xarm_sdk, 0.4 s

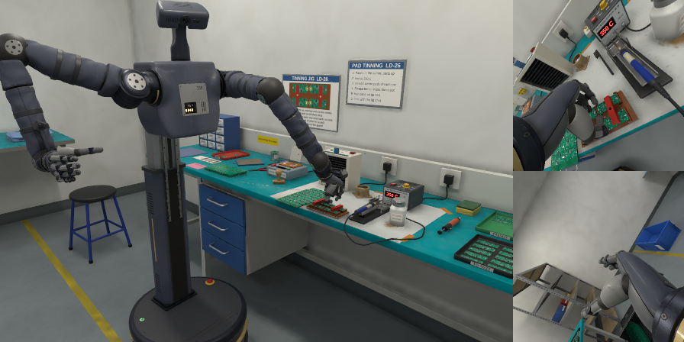R 279 -477 360, 79 59 15, 60 -80 -2, 96, tips 15 -12 123, 21 106 124, 4 106 125, -13 107 122, -28 104 102. L 508 368 47, -8 1 -100, -7 -100 -1, 13, tips 17 -27 106, 17 -67 108, 6 -43 73, -10 -40 65, -22 -40 58. Base. Camera 1220 -857 579, -65 71 -28, 74 68 -1
right.set_servo_cartesian([278.6, -477.4, 360.4, -8.1, -81.5, -135.2])
right.set_gripper_position(850)
right.move_thumb(14.9, -12.0, 123.1)
right.move_index(21.1, 105.6, 124.2)
right.move_middle(3.9, 106.3, 125.3)
right.move_ring(-12.5, 106.7, 121.6)
right.move_little(-28.1, 104.4, 102.2)
left.set_servo_cartesian([507.6, 368.0, 46.6, -179.6, 4.6, -4.2])
left.set_gripper_position(118)
left.move_thumb(16.9, -26.8, 106.4)
left.move_index(17.2, -67.1, 107.6)
left.move_middle(6.4, -43.3, 73.0)
left.move_ring(-9.6, -40.4, 64.8)
left.move_little(-21.7, -39.7, 58.3)
base.move(0.0, 0.0, 0.0)

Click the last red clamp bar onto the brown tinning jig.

right.set_servo_cartesian([277.8, -478.2, 359.9, -8.1, -81.4, -135.2])
left.set_servo_cartesian([438.9, 372.1, 49.2, -179.8, 20.5, -4.3])
left.set_gripper_position(119)
left.move_thumb(17.0, -26.5, 106.5)
left.move_index(17.3, -67.4, 107.4)
left.move_middle(6.4, -43.3, 74.4)
left.move_ring(-9.6, -40.4, 66.3)
left.move_little(-20.7, -38.7, 59.8)
base.move(-0.1, 0.0, 0.0)
